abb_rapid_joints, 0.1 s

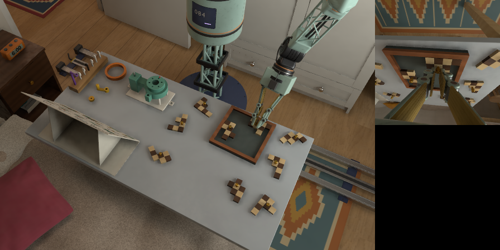R joints -65 69 131 52 -46 27, 446 426 53, 59 -9 -80, 14 99 0, 11. Torso joints 346. Camera 1377 594 1350, -49 -28 -83, -47 88 -1
MoveAbsJ [-64.7,69.4,130.8,52.4,-46.4,27.0], vmax, fine, tool0;
g_MoveTo 10.9;
Set_torso [345.8];

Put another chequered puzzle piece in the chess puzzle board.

MoveAbsJ [-64.7,69.4,130.8,52.5,-46.3,26.9], vmax, fine, tool0;
g_MoveTo 26.3;
